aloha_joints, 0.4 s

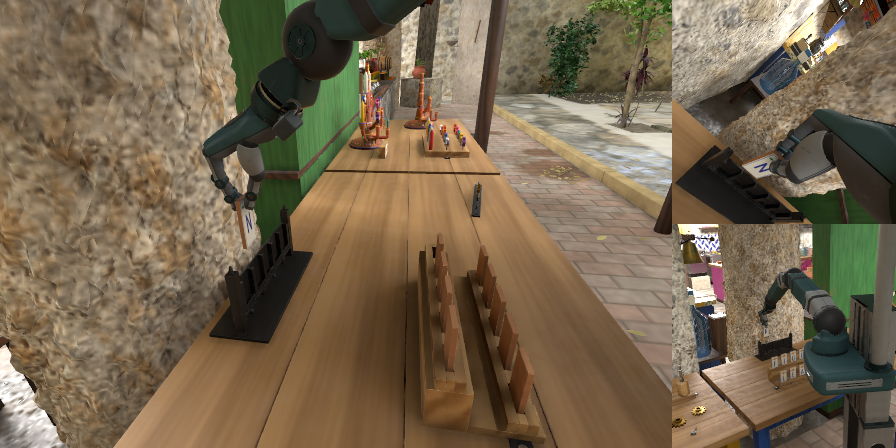R joints 74 65 57 15 -14, 285 -745 212, -11 -16 -98, 46 -88 9, 2, tips 15 36 124, 22 52 126, 5 54 125. Torso joints 791. Base. Camera 546 -333 387, -68 -60 -43, -65 76 -4
[1.286, 1.135, 0.992, 0.258, -0.246, 0.02, 0.015, 0.036, 0.124, 0.022, 0.052, 0.126, 0.005, 0.054, 0.125, 0.791, 0.000, 0.000, 0.000]

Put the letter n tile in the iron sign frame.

[1.270, 1.254, 0.881, 0.243, -0.223, 0.00, 0.018, 0.052, 0.118, 0.020, 0.040, 0.121, 0.004, 0.049, 0.122, 0.791, 0.000, 0.000, -0.001]
